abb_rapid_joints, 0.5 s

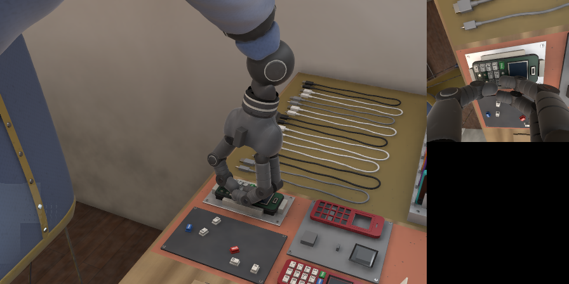R joints 130 -6 -111 110 -53 38 -135, 489 227 23, -15 -9 -99, 95 -29 -11, 0, tips 0 -12 159, 15 11 161, -15 7 160. Torso joints 484. Camera 709 -463 573, -31 80 -52, 93 37 1
MoveAbsJ [129.6,-6.2,-111.5,110.2,-52.6,38.1,-135.4], vmax, fine, tool0;
g_MoveTo 0.0;
Set_thumb [0.0,-11.8,159.3];
Set_index [15.2,11.4,161.4];
Set_middle [-15.2,7.2,159.6];
Set_torso [483.9];

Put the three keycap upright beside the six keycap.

g_MoveTo 10.7;
Set_thumb [0.0,-17.3,159.4];
Set_index [15.2,18.2,161.0];
Set_middle [-15.2,13.0,159.6];
